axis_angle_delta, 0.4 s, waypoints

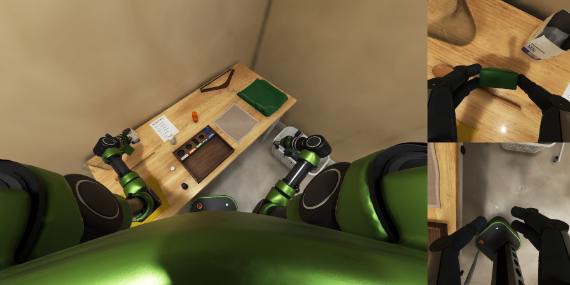R 391 -400 231, 16 -13 -98, -61 -79 0, 36, tips 0 -27 145, 12 26 146, -12 26 146. L 488 544 142, 15 35 -93, 87 -49 -5, 49, tips 0 33 145, 12 -33 146, -12 -33 146. Base. Camera 94 -2 970, 44 -2 -90, -4 -100 0

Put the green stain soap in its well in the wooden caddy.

right position: 0.0 0.0 0.0; gripper: 3.6; thumb: 0.0 -0.1 0.0; index: 0.0 0.0 0.0; middle: 0.0 0.1 0.0
left position: 1.9 -11.9 5.8; rotation: -0.01 0.00 -1.00 29.4; gripper: 3.4; thumb: 0.0 -1.4 -0.3; index: 0.0 1.1 -0.2; middle: 0.0 1.3 -0.2
base: 0.0 0.0 0.0
